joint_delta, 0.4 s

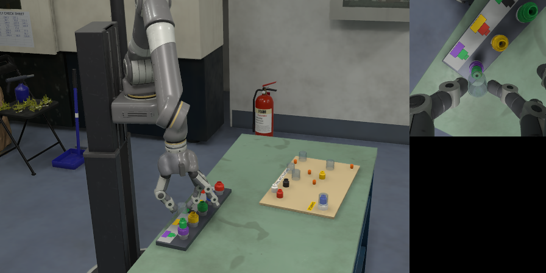R joints 65 39 -4 100 -5 48 -109, 281 -512 947, 3 3 -100, 92 39 4, 26, tips 0 -26 175, 30 94 176, 0 23 178, -30 96 176. Torso joints 835. Base. Camera 561 -1900 1718, -14 92 -37, 99 13 -3

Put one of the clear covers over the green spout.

R505521505496509483500485t500509497i500500500m500487496r500500500 B500500500
